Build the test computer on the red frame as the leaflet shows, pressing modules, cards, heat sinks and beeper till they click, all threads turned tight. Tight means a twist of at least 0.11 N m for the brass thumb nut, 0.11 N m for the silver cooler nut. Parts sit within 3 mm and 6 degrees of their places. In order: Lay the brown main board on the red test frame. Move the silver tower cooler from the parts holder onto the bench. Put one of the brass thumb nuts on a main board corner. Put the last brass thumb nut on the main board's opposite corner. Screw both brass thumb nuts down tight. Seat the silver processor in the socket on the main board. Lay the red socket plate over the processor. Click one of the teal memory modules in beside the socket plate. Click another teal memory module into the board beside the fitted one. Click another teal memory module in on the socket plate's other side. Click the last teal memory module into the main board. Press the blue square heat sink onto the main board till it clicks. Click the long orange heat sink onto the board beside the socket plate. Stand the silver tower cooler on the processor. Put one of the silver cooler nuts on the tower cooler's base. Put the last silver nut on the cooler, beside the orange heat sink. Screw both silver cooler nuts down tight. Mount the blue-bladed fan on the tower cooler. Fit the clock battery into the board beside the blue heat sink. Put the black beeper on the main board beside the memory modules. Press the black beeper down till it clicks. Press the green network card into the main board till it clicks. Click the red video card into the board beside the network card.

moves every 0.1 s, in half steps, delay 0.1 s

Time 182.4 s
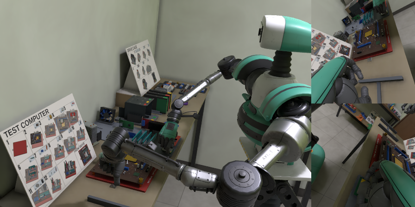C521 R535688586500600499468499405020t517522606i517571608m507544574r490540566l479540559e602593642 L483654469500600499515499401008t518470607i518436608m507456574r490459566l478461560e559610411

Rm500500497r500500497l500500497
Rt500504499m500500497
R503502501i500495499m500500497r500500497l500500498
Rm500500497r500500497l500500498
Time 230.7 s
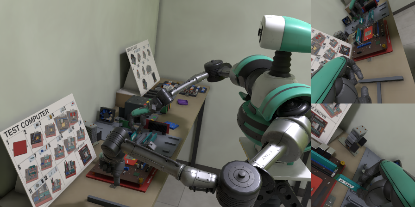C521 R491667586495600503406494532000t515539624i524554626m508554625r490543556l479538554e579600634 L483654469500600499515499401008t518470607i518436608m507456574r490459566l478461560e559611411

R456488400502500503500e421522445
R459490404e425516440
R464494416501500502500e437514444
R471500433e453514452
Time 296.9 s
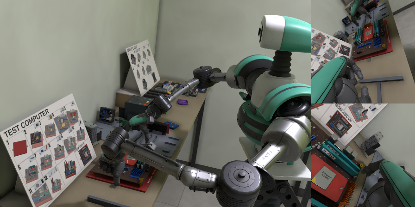C521 R493668576503599517403499523079t515500624i523592626m506594625r490540566l478539560e570603628 L483654469500600499515499401008t518470607i518436608m507456574r490459566l478461560e559610411

R437470546507450500500t500513500i500489500m500488500e510470515
R430468543507446500500t500506500i500489500m500495500e501470509
R427468538507446503500t500504500i500495500m500496500
R425468529507446503500
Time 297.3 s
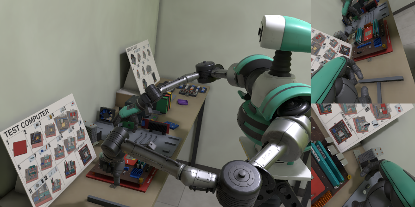C521 R476661587495597523402500481054t515512624i524581625m506582625r490540566l478539560e571598630 L483654469500600499515499401008t518470607i518436608m507456574r490459566l478461560e559610411

R421464520506446505500t500511499i499496500m500493499r500500499l501500498
R420466511506446505500t500499500i500499500m500499500r500500501l501500500
R419468505506446505500t500509499i500494499m500495499r500500499l500500499
R416468497506446505500t500496500i500501500m500502500r500500501l500500501
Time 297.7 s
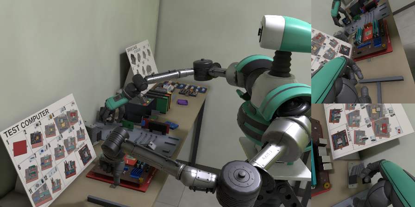C521 R459654590484596523417499444046t515517624i524578625m506577625r490540566l479539559e563596624 L483654469500600499515499401008t518470607i518436608m507456574r490459566l478461560e559610411

R414468491506446505500
R423480487505450507500
R436500488503458508500
R459522494503472505500
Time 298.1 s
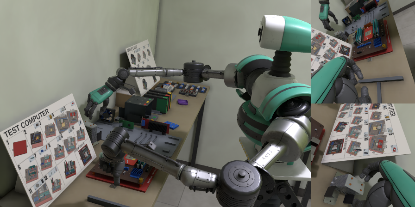C521 R442650587473595517443498418050t515514624i523579625m506579625r490540566l479539560e549598606 L483654469500600499515499401008t518470607i518436608m507456574r490459566l478461560e559610411

R483534497502488503500
R498530501
hold
hold
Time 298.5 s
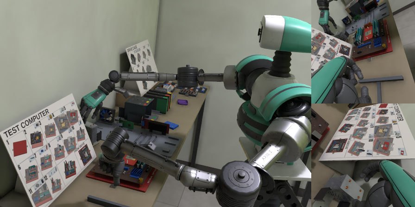C521 R440656587471594516448498415050t515514624i523579625m506579625r490540566l479539560e546600601 L483654469500600499515499401008t518470607i518436608m507456574r490459566l478461560e559610411

hold
R500500500
R498508501
R498522501500498500500
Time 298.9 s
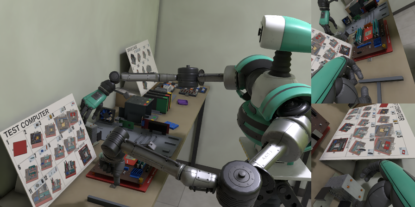C521 R440656587471594517447499415050t515514624i523579625m506579625r490540566l479539560e546600600 L483654469500600499515499401008t518470607i518436608m507456574r490459566l478461560e559610411

R500528500
R500526500
R500522500
R500516500
